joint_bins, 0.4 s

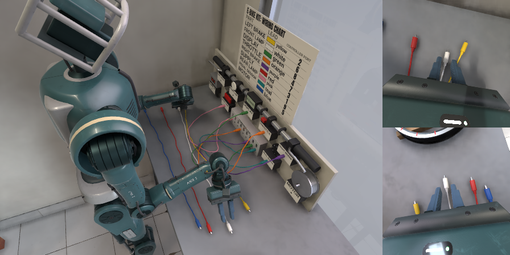R joints 3 -3 -1 108 -40 -109 80, 364 -331 42, -4 -57 -82, -100 5 1, 23. L joints 12 17 -20 101 -16 -115 96, 410 323 41, 3 58 -82, 100 -7 -1, 23. Torso joints 507. Base. Camera 90 -679 908, 26 67 -70, 93 -36 0

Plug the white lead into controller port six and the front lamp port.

128 130 133 124 130 132 130 54 126 131 130 126 131 135 126 54 128 128 128 128
